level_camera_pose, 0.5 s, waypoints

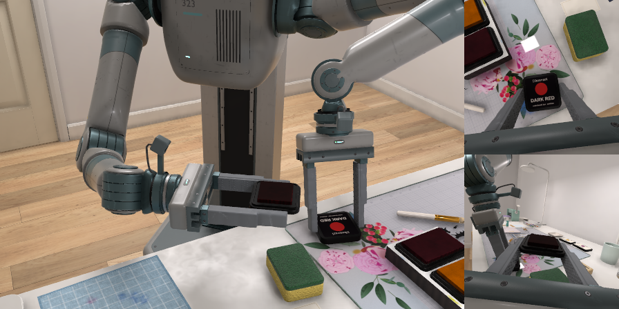R 75 441 634, 99 0 -15, -15 1 -99, 76. L 188 543 718, 5 94 -33, -99 0 -16, 76. Camera 565, 0 49 87, 100 0 0
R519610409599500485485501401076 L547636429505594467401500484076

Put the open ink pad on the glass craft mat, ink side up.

R519610409599500485485501401066 L547633429505594467401500484092
